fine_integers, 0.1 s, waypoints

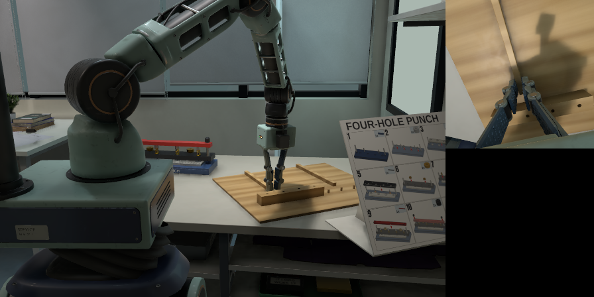R 473 -328 31, 2 4 -100, 40 -92 -3, 12. Base. Camera -665 -251 439, 97 6 -25, 6 -100 -2
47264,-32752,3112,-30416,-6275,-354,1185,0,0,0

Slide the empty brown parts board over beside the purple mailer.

49717,-37918,3212,-30643,-5994,-506,18,-3,19,1
